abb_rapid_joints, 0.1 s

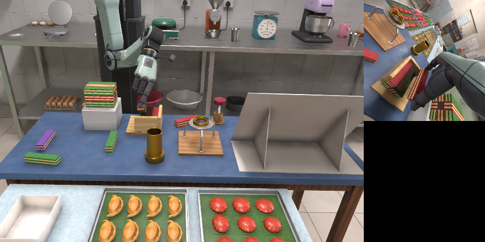R joints -50 3 122 -38 -96 17, 462 249 123, 14 -31 -94, 97 21 8, 74, tips 20 -8 149, 20 117 150, 8 54 76, -13 51 67. Torso joints 659. Base. Camera 1510 513 602, -88 -8 -47, -11 99 3
MoveAbsJ [-49.8,3.2,122.1,-38.1,-96.4,17.3], vmax, fine, tool0;
g_MoveTo 74.3;
Set_thumb [19.8,-8.1,149.0];
Set_index [19.8,116.7,150.4];
Set_middle [8.0,53.9,75.6];
Set_ring [-13.4,50.8,67.4];
Set_torso [659.3];
Set_base [0.0,0.0,0.0];

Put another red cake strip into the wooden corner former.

MoveAbsJ [-50.6,4.1,119.7,-39.4,-100.9,19.9], vmax, fine, tool0;
g_MoveTo 59.3;
Set_thumb [19.7,6.8,152.1];
Set_index [20.3,101.5,153.3];
Set_middle [8.0,53.8,76.0];
Set_ring [-13.4,50.5,67.8];
Set_base [0.1,0.0,0.0];
